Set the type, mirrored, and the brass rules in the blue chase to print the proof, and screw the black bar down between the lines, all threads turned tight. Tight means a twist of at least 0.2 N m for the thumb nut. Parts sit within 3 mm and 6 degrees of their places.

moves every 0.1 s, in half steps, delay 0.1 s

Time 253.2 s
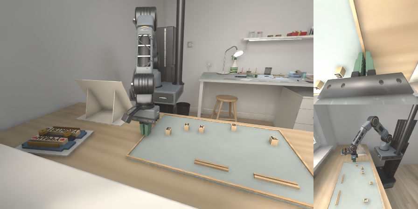C519 R493579383500600501407499537006e493468441

R533500488499496498500
R521500492
R509500496
hold
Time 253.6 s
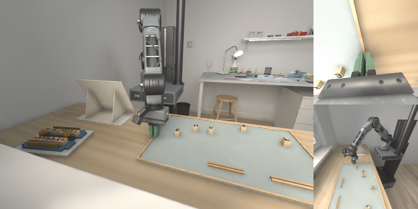C519 R499579381500600501407500536006e495469441

hold
R500500500500500500510
hold
hold
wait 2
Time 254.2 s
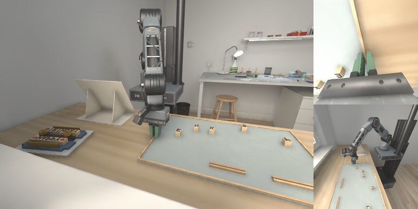C519 R499579381500600501407500536016e495469441

R500500500
R500496500
R500478500
R500458503
R506436515
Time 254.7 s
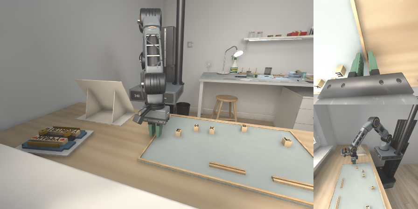C519 R500576381500600501407500536016e495466443

R512420531500500500540
R518414549500500500540
R522418561500500500540
R521426564500500500540
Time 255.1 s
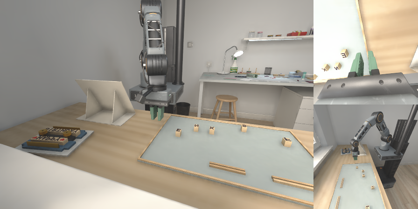C519 R503558389500600500407500536022e496453457

R519438558501500502540
R518450549503500500540
R515460538502500499540
R510468527500500500540
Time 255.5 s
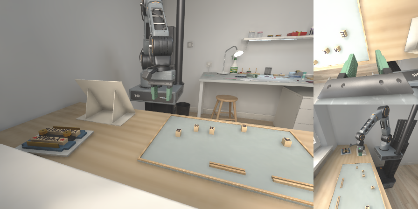C519 R507545401500600500407500536058e496445469

R507478520
R504490512
hold
hold
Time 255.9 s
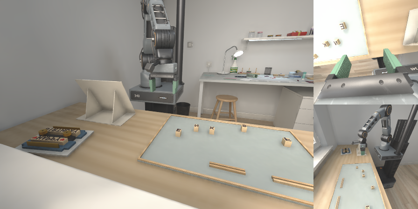C519 R508541404500600500407500536089e496443473

hold
hold
hold
hold
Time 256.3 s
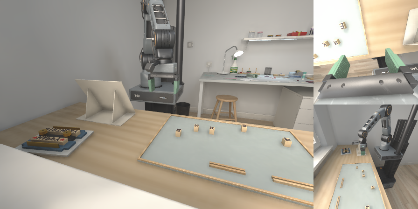C519 R508541404500600500407500536093e496443473

hold
hold
hold
hold
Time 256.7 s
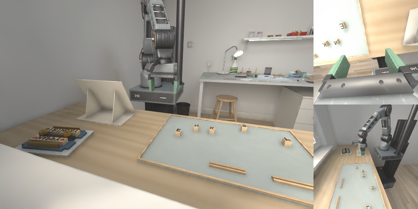C519 R508541404500600500407500536093e496443473

done
